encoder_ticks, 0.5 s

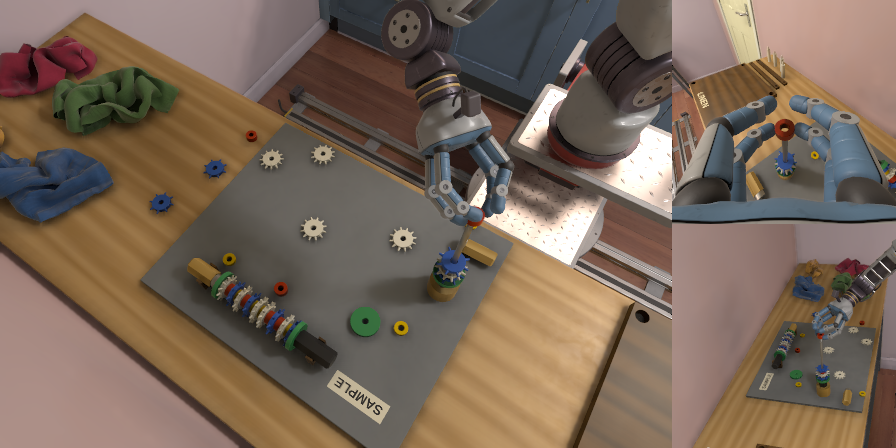R joints 42 12 125 69 76 -46, 723 -91 312, 53 73 -42, 81 -58 1, 13, tips 18 -15 145, 18 14 145, -18 19 146, -18 -18 146. Torso joints 418. Base. Camera 1074 -55 853, -37 -30 -88, -57 82 -4
2521,2187,3466,2831,2911,1526,13,18,-15,145,18,14,145,-18,19,146,-18,-18,146,418,0,0,2048

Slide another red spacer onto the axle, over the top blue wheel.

2522,2244,3494,2852,2882,1444,13,18,-14,145,18,14,145,-18,14,145,-18,-14,145,418,0,0,2048
